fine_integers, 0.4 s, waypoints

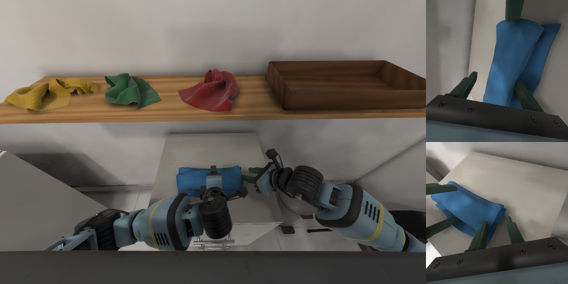R 460 -136 821, 51 50 -70, 69 -72 -1, 37. L 440 -2 815, 77 2 -64, -64 -3 -77, 83. Base. Head 0 49. Camera 186 0 1322, 66 0 -75, 0 -100 0
45957,-13628,82140,-24599,-9833,-10268,3700,43957,-240,81455,-17261,16667,-7942,8318,0,0,0,16,8515

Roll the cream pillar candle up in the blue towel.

45950,-13648,82156,-24600,-9823,-10273,3699,44219,-251,80958,-18643,18037,-6298,8317,14,7,1,23,8494
